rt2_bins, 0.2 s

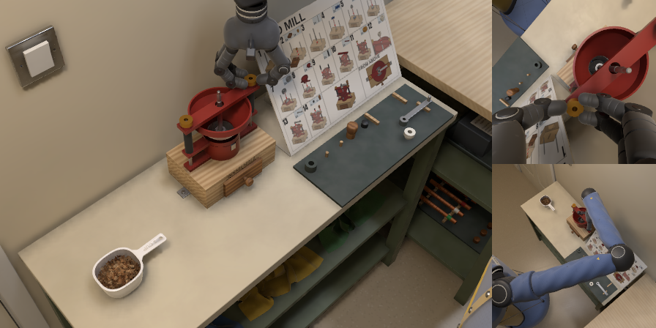R 744 -279 216, 0 0 -100, 88 47 -1, 16, tips 0 -22 158, 15 16 160, -15 18 160. Base. Camera 243 515 1095, 34 -53 -78, -84 -55 0

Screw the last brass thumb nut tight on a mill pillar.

0 128 129 128 128 127 54 253 128 128 128 128 128 128 128 128 128 128 128 128
